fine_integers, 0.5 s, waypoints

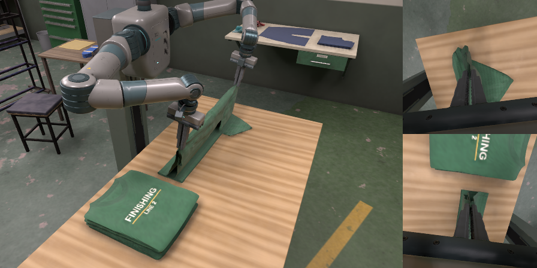R 388 -455 190, -17 3 -99, -97 16 17, 5. L 485 162 190, -17 3 -98, 97 -16 -18, 7. Base. Camera 720 -1303 872, -23 79 -57, 96 29 1
38828,-45498,19009,19607,-23031,-1963,509,48491,16197,18983,-22849,-19480,1718,656,0,0,0

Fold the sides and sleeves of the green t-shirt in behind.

42282,-46095,14961,18964,-22281,-3409,683,51949,15592,14924,-22013,-18753,2890,661,-1,0,0
